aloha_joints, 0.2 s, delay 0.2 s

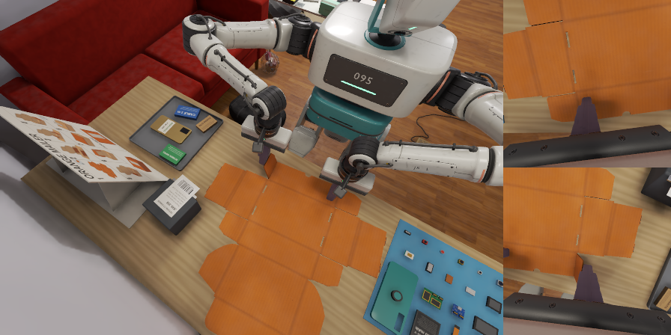R joints 105 42 -97 116 102 -89 67, 391 -155 68, 0 -1 -100, 11 -99 1, 0. L joints 117 25 -118 117 105 -66 89, 365 84 15, 0 0 -100, 11 -99 0, 0. Torso joints 205. Base. Camera 741 20 735, -40 -25 -88, -53 85 0
[2.034, 0.435, -2.053, 2.047, 1.841, -1.155, 1.557, 0.00, 1.839, 0.728, -1.691, 2.019, 1.773, -1.550, 1.171, 0.00, 0.205, 0.000, 0.000, 0.000]

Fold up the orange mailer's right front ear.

[2.025, 0.431, -2.062, 2.047, 1.828, -1.143, 1.564, 0.00, 1.778, 0.567, -1.727, 1.991, 1.711, -1.464, 1.296, 0.00, 0.205, 0.000, 0.000, -0.001]
